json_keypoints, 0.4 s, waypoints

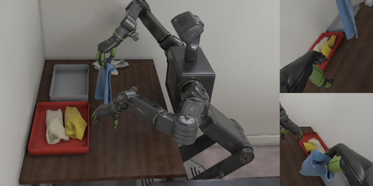R 424 -33 1075, 11 4 -99, 89 43 11, 0, tips 17 46 122, 25 58 126, 4 57 125, -13 53 122, -27 54 109. L 430 200 903, 0 -6 -100, -85 53 -3, 64, tips 15 -7 124, 21 -86 125, 4 -86 125, -13 -87 121, -28 -89 109. Base. Camera 481 1467 1935, -13 -82 -56, -99 11 6
{"right": {"points": [411.5, -38.3, 1194.4, 415.4, -37.6, 1074.0, 433.3, -28.9, 1076.3], "thumb": [17.2, 45.9, 121.7], "index": [24.8, 58.0, 125.5], "middle": [3.8, 57.2, 124.8], "ring": [-12.6, 52.6, 122.0], "little": [-27.2, 54.2, 109.5]}, "left": {"points": [429.5, 207.3, 1023.1, 394.2, 222.4, 901.9, 465.6, 178.3, 904.7], "thumb": [14.7, -7.2, 124.2], "index": [21.3, -86.2, 125.1], "middle": [3.7, -86.3, 125.0], "ring": [-12.6, -86.6, 121.4], "little": [-27.7, -88.8, 109.4]}, "base": [0.0, 0.0, 0.000]}

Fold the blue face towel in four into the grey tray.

{"right": {"points": [413.6, -37.4, 1193.9, 417.4, -36.8, 1073.5, 435.2, -28.1, 1075.8], "thumb": [19.3, 71.8, 107.7], "index": [20.2, 39.1, 117.4], "middle": [4.5, 48.3, 120.7], "ring": [-12.6, 51.6, 122.0], "little": [-27.1, 54.1, 109.5]}, "left": {"points": [431.3, 208.2, 1022.2, 395.7, 223.2, 901.0, 467.4, 178.9, 903.8], "thumb": [14.7, -7.0, 124.2], "index": [21.2, -86.4, 125.1], "middle": [3.7, -86.5, 125.0], "ring": [-12.6, -86.8, 121.4], "little": [-27.4, -88.3, 109.5]}, "base": [-1.0, 0.5, 0.000]}
